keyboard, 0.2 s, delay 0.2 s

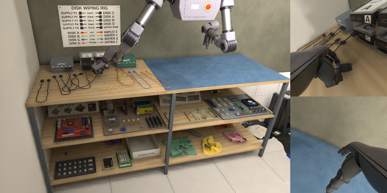R 558 548 2002, 0 100 0, 9 0 100, 96, tips 15 -12 123, 26 105 124, 5 106 125, -16 106 122, -40 102 103. L -350 719 1682, -2 98 17, 98 -1 20, 0, tips 16 -38 108, 21 -50 110, 5 -44 64, -12 -42 56, -27 -39 52. Base. Camera 736, 2 47 88, 100 -3 0

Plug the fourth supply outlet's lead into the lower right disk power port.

L> d3 r7 w8 q8 middle 0 0 1
